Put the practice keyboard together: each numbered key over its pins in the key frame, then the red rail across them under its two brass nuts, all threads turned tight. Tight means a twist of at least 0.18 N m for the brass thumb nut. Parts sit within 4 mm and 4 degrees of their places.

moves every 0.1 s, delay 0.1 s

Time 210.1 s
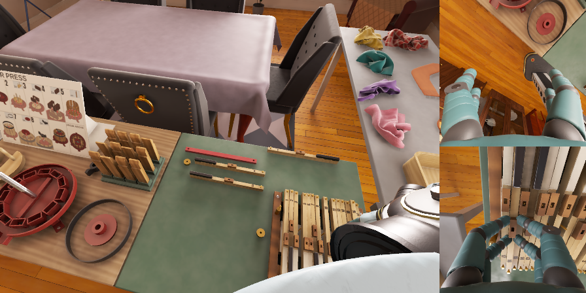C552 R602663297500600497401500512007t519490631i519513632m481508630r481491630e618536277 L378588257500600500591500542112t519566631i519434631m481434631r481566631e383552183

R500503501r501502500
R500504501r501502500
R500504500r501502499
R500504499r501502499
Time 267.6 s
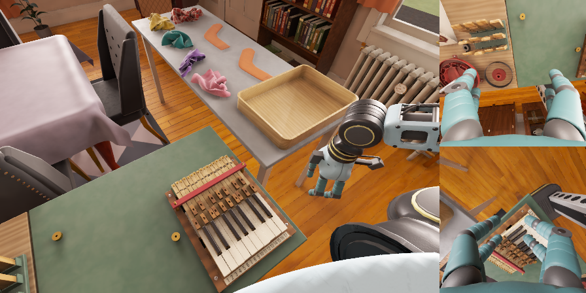C552 R557625320500600499485500401037t519473631i519526631m481526631r481473631e617540284 L378588257500600500591500542112t519566631i519434631m481434631r481566631e383552183

R418509491500495501500
R419510485501494501500e458561565
R421511476501494501500
R424511469501493501500
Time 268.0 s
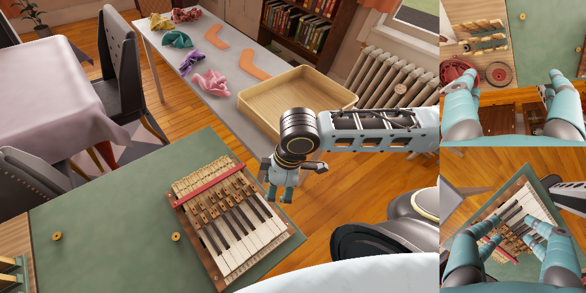C552 R526629315501600500492500400037t519473631i519526631m481526631r481473631e604561306 L378588256500600500591500542112t519566631i519434631m481434631r481566631e383552182

R426512464500492501500
R427512464500492501500
R424513472500492501500
R422513481500492501500
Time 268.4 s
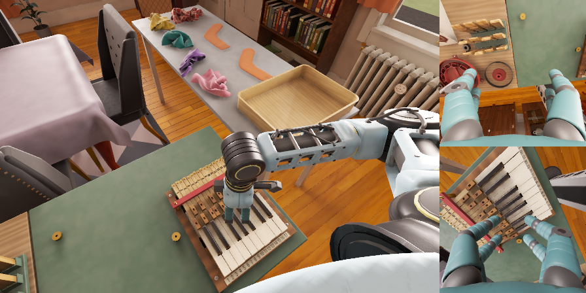C552 R500633304501600500501500400037t519473631i519526631m481526631r481473631e578578319 L378588256500600500591500542112t519566631i519434631m481434631r481566631e384552183

R419513489500492501500
R420515493500492501500
R426526494500493501500
R436540495500494502500
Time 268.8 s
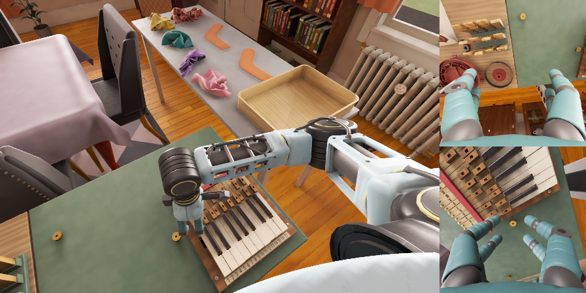C552 R474640301502600500510500401037t519473631i519526631m481526631r481473631e550586321 L378588256500600500591500542112t519566631i519434631m481434631r481566631e384552182

R453552497500495502500
R469558498500496502500
R484556499500496502500
R492550500
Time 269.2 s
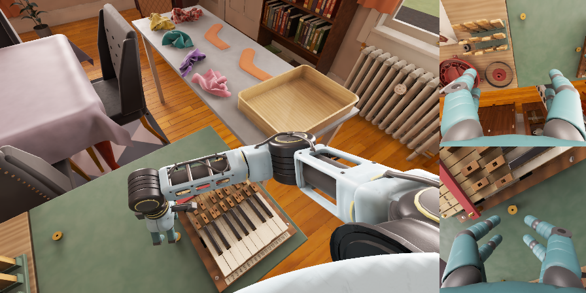C552 R463657300502600499514499401037t519473631i519526631m481526631r481473631e537591315 L378588256500600500591500542112t519566631i519434631m481434631r481566631e384552183

R497541500
R500532501
R501522501
R502514500
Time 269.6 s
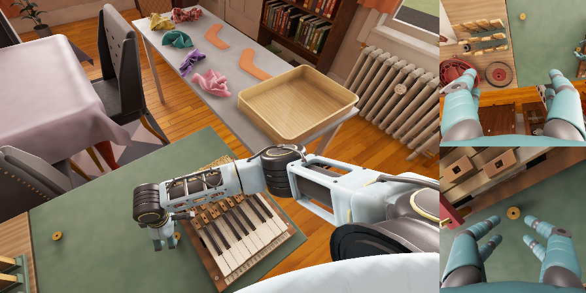C552 R461669301500600499516499401037t519473631i519526631m481526631r481473631e535595311 L378588256500600500591500542112t519566631i519434631m481434631r481566631e384552183

hold
R502503500
hold
hold
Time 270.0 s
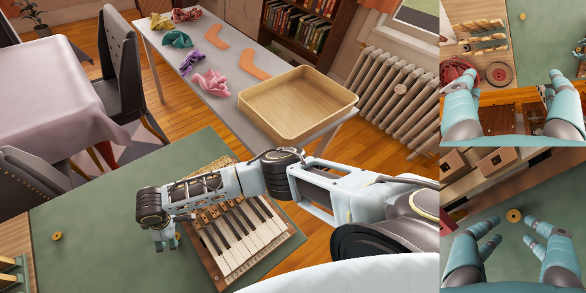C552 R461671301500600500516500401037t519473631i519526631m481526631r481473631e535595311 L378588256500600500591500542112t519566631i519434631m481434631r481566631e384552183

hold
hold
hold
R502499500
hold
R502499500
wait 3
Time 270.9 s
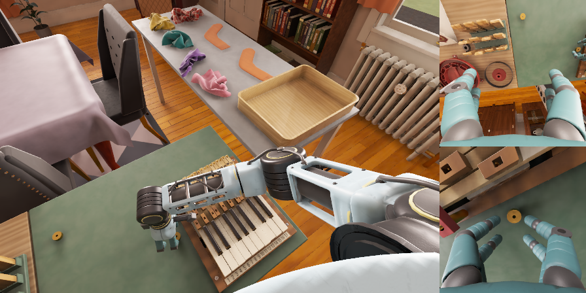C552 R462671301500600500516500401037t519473631i519526631m481526631r481473631e535595311 L378588256500600500591500542112t519566631i519434631m481434631r481566631e384552183

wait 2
R500502498
R499504497501499500500
R499507496
R500509497
R501511499
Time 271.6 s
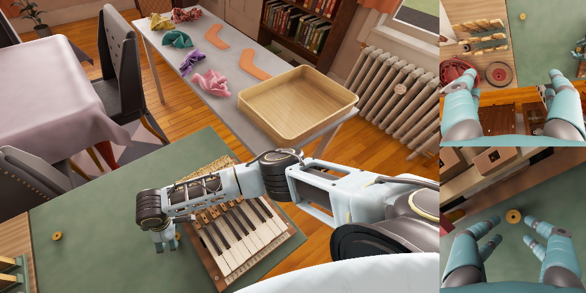C552 R461673300500600500517500401037t519473631i519526631m481526631r481473631e534596310 L378588256500600500591500542112t519566631i519434631m481434631r481566631e384552183

R502512500
R501509500
R501506499
hold
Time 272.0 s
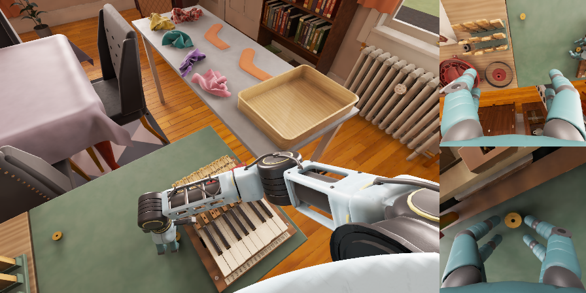C552 R461676300500600500517500401037t519473631i519526631m481526631r481473631e533597308 L378588256500600500591500542112t519566631i519434631m481434631r481566631e384552183

hold
hold
Rt500506500i500494500m500495500r500505500
Rt500510500i500490500
Rt500505500i500495500m500495500r500505500
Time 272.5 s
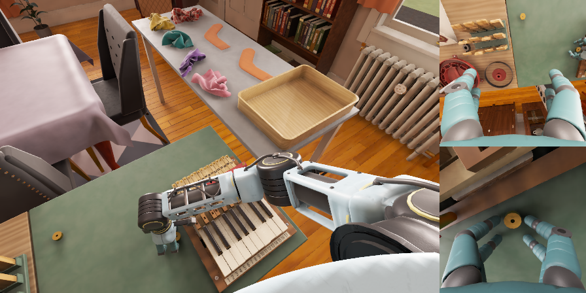C552 R461677300500600500517500401032t519476631i519524631m481525631r481475631e533597308 L378588256500600500591500542112t519566631i519434631m481434631r481566631e384552183

Rt500505500i500495500m500495500r500505500
Rt500501500i500500501m500495500r500505500
Ri500499500m500499500r500501500
Rt500504498i500494498m500496498r500505498
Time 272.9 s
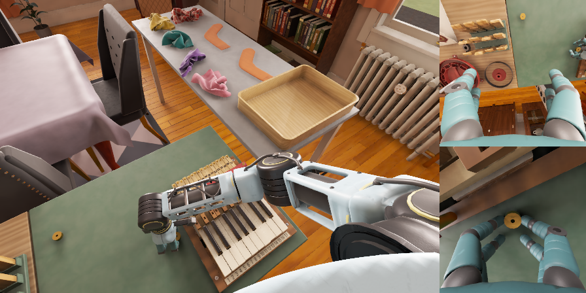C552 R461677300500600500517500401023t519481631i519520631m481519631r481480631e533597308 L378588256500600500591500542112t519566631i519434631m481434631r481566631e384552183

Rt500507497i500489496m500492496r500509496
Rt500509497i500486495m500489496r500512496
Rr500509497
Rr500506498
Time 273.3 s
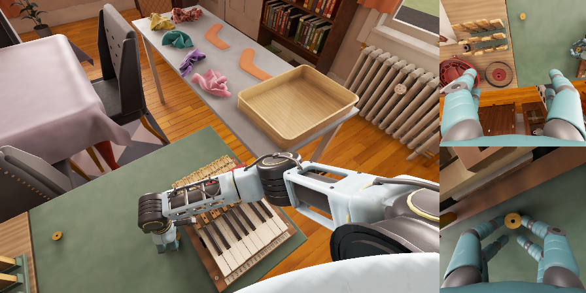C552 R461677300500600500517500401020t519482630i519519631m481512628r481489628e533597308 L378588256500600500591500542112t519566631i519434631m481434631r481566631e384552183

Ri500486495
hold
hold
R501491500 L501504506t500488500i500512500m500512500r500488500
R502482500 L501510514500499500500
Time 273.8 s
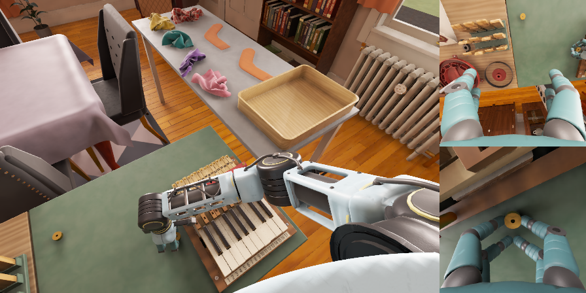C552 R461677300500600500517500401020t519482631i519518631m481508627r481493627e533597309 L378588256500600500591500542112t519566631i519434631m481434631r481566631e384552183

R504467503 L501518527500495500500t500489500i500511500m500511500r500489500
R509458509 L500525538500490500500t500489499i500510499m500510499r500490499
R521454522500498500500 L500532548500482501500t500489500i500511500m500511500r500489500
R535458535500497500500e537477527 L500537554501474501500t500489500i500511500m500511500r500489500
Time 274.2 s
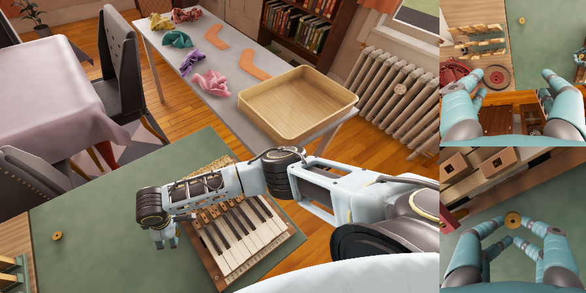C552 R464664303500600501517501401020t519482631i519518631m481508627r481493627e538593314 L378596268501600499586500551082t519548631i519450631m481450631r481550631e380548193

R546470547499496500500 L500539556501468501500t500488500i500512500m500512500r500488500
R553483554499495499500 L500539554501464501500t500488500i500511500m500511500r500489500
R555493557499495499500 L500540549501462501500t500488500i500511500m500511500r500489500e497496552
R556497557500495499500 L500543543502460501500t500489500i500512500m500512500r500488500
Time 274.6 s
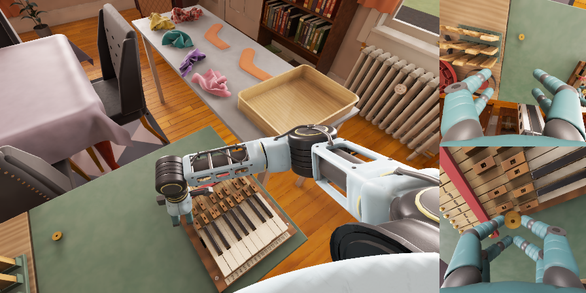C552 R477656317500600500522500402020t519482631i519518631m481508627r481493627e555585321 L377608285501600498564501577059t519536631i519461631m481461631r481539631e377546211

R556498557500495500500 L500547535502460501500t500495500i500511500m500511500r500489500
R555498557501495500500 L500551529502459501500t500495500i500505500m500505500r500495500
R552498554500495500500 L500555523501459501500t500499500
R547498549500496499500 L500557518501459501500t500493499i500508498m500508498r500492498
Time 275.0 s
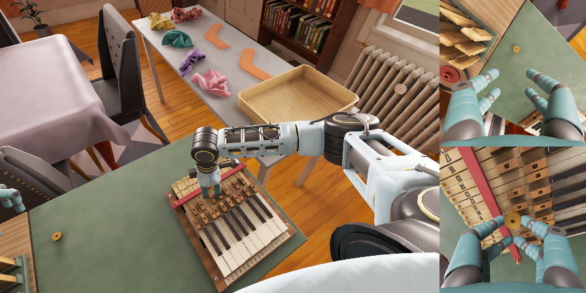C552 R498656340499600500528500404020t519482631i519518631m481508627r481493627e570579322 L376627298501600499516501599040t519527631i519471631m481471631r481529631e377549225

R541498542500497499500 L500560514501460501500t500499500i500501500m500501500r500499500
R535498535 L501562510501462501500t500495499i500509498m500509498r500491498
R528498527501499500500 L500562507501465501500t500502500i500499500m500499500r500501500
R521498521 L501559505501470501500e513526525
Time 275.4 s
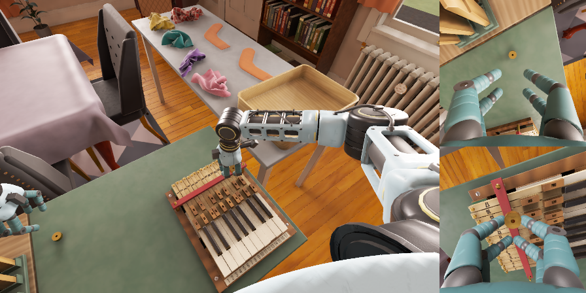C552 R510655353500600499531499405020t519482631i519518631m481508627r481493627e576576321 L376648302501600499471501596031t519524631i519477630m481477630r481524630e380557234

R514499514 L501553503501476501500i500497501m500497501r500503501
R509499508 L501546501501481501500
R505500504 L500538500501487501500
L500530499501492501500
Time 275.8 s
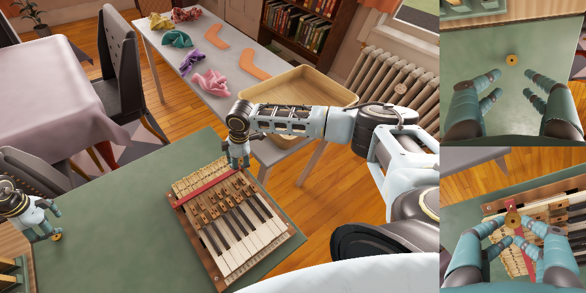C552 R514655357500600500531500405020t519482631i519518631m481508627r481493627e578575320 L376663303500600499449501586036t519526631i519474631m481474631r481526631e385566241

L500520499
L501513499
hold
hold
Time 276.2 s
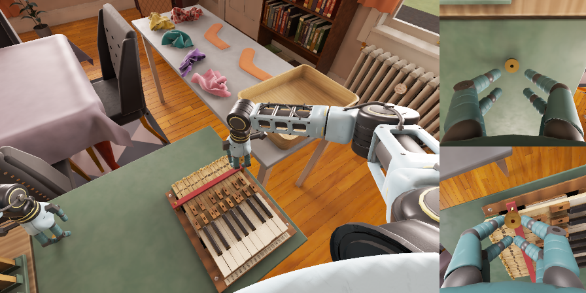C552 R514655357500600500531500405020t519482631i519518631m481508627r481493627e577575320 L376671303500600500445500584037t519526631i519473631m481473631r481527631e387569243

hold
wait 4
R500499498
hold
hold
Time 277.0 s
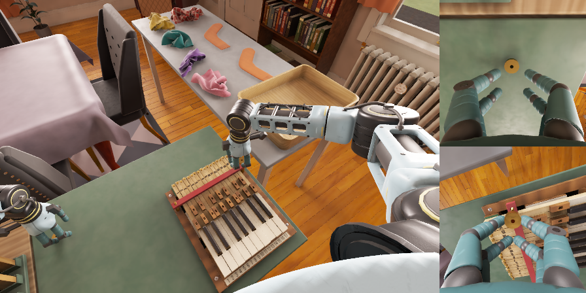C552 R514655357500600500531500405020t519482631i519518631m481508627r481493627e577575320 L376671303500600500445500584037t519526631i519473631m481473631r481527631e387569243

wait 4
L500506497
L499512496
L499516496500499499500
L499514497
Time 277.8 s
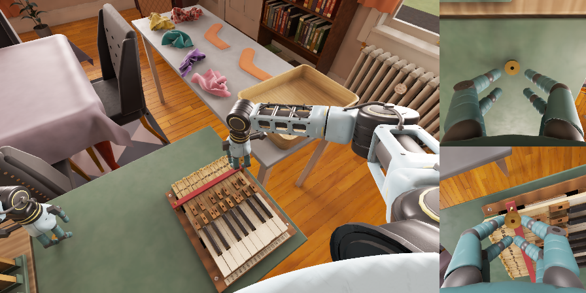C552 R514655357500600500531500405020t519482631i519518631m481508627r481493627e577576321 L376673303500600500445500584037t519526631i519473631m481473631r481527631e388571244

L500509498
L501505499
hold
hold
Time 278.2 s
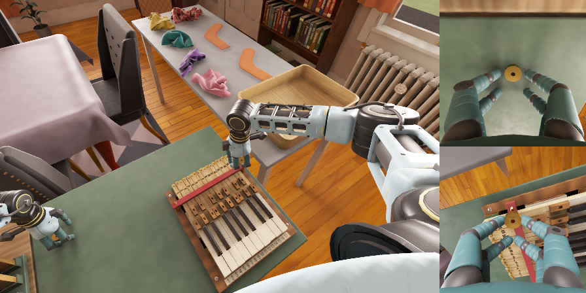C552 R514655357500600500531500405020t519482631i519518631m481508627r481493627e577576321 L375677303501600500445501583037t519526631i519473631m481473631r481526631e389573244

hold
Lt500490500i500505500m500505500r500495500
hold
Lt500496500i500505500m500505500
